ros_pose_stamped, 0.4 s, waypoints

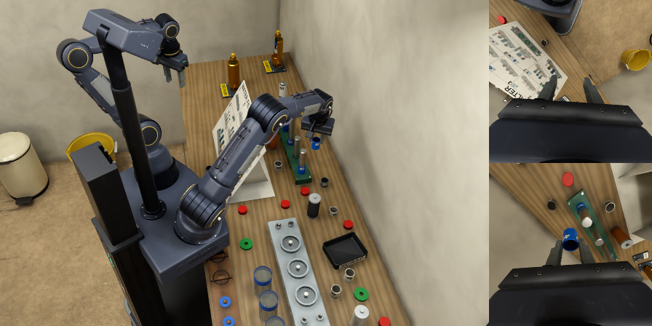R 609 -110 215, 17 12 -98, -57 82 0, 31. L 260 296 395, 0 0 -100, -36 93 0, 52. Base. Camera -314 -979 1416, 39 56 -73, 81 -58 -2
right_pose: {position: {x: 0.6090, y: -0.1100, z: 0.2146}, orientation: {x: -0.298, y: 0.949, z: 0.033, w: 0.100}}
right_gripper: {position: 0.0311}
left_pose: {position: {x: 0.2600, y: 0.2960, z: 0.3950}, orientation: {x: -0.184, y: 0.983, z: -0.001, w: 0.001}}
left_gripper: {position: 0.0517}
base: {forward: 0.0000, left: 0.0000, turn_left: 0.000}

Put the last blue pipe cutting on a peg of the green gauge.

right_pose: {position: {x: 0.6204, y: 0.0018, z: 0.2126}, orientation: {x: -0.298, y: 0.949, z: 0.032, w: 0.097}}
right_gripper: {position: 0.0000}
left_pose: {position: {x: 0.2604, y: 0.2966, z: 0.3948}, orientation: {x: -0.184, y: 0.983, z: -0.002, w: 0.002}}
